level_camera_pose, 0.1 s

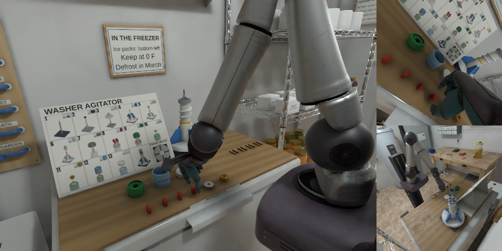R 0 388 561, 18 98 11, -53 0 85, 27, tips 14 17 125, 15 74 126, 6 44 74, -10 40 66, -22 39 60. Base. Camera 432, -1 33 95, 100 4 0
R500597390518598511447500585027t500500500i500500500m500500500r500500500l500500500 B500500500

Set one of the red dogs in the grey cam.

R500599390517598511447500585016t500509500i500494500
